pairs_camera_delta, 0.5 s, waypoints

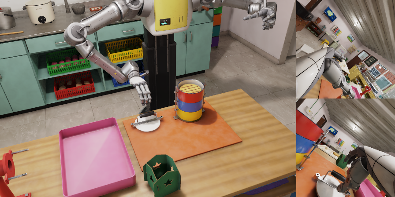R -9 16 1298, 25 97 -8, 19 -13 -97, 76, tips 10 0 134, 25 92 135, 6 92 135, -11 92 131. L 511 -378 1238, -89 33 -30, -43 -45 78, 104, tips 9 10 133, 25 -112 135, 7 -113 135, -11 -113 131. Base. Camera 888, -5 -81 -58

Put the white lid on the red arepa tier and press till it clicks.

R: position x=-4 y=+13 z=+2 rotation rx=-2.4 ry=+0.4 rz=-0.8 grip=-30 thumb thumb_x=+3 thumb_y=+19 thumb_z=+0 index index_x=+0 index_y=-12 index_z=+0 middle middle_x=+0 middle_y=-12 middle_z=+0 ring ring_x=+0 ring_y=-11 ring_z=+0 | L: position x=+1 y=+0 z=+0 | base forward=+0 left=+0 turn_left=+0.0
